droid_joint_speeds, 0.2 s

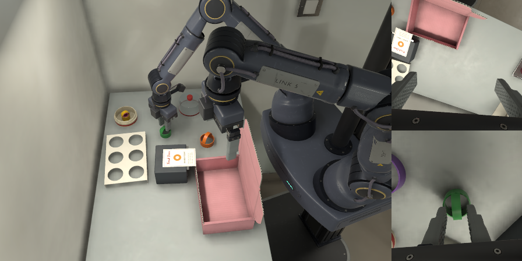R joints 20 41 -4 95 -26 38 -26, 464 -371 54, 0 0 -100, -39 92 0, 28. L joints -39 25 -6 63 -14 103 31, 437 64 475, 0 0 -100, 0 100 0, 110. Torso joints 582. Base. Camera 657 521 1085, -22 -61 -76, -94 35 -1

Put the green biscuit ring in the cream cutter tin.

[0.00, 0.03, 0.00, -0.02, 0.00, -0.01, 0.00, 0.75, 0.00, 0.00, 0.00, 0.00, 0.00, 0.00, 0.00, 0.00, 0.000, 0.000, 0.000, 0.00]
